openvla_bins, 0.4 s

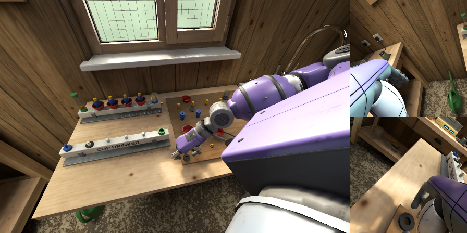R 45 162 496, 1 72 70, -97 17 -17, 27, tips 16 18 107, 16 76 108, 6 44 74, -10 41 66. L -477 170 17, 0 72 70, 69 50 -52, 96, tips 15 12 123, 21 -106 124, 4 -106 125, -13 -107 122. Base. Head -44 44. Camera 475, 0 -72 -70

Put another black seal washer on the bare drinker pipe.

128 134 132 128 128 128 47 128 130 127 129 123 128 127 128 128 128 128 129 128 128 128 128 128 128 255 128 128 128 128 128 128 128 128 128 128 128 128 128 128 128 128 128
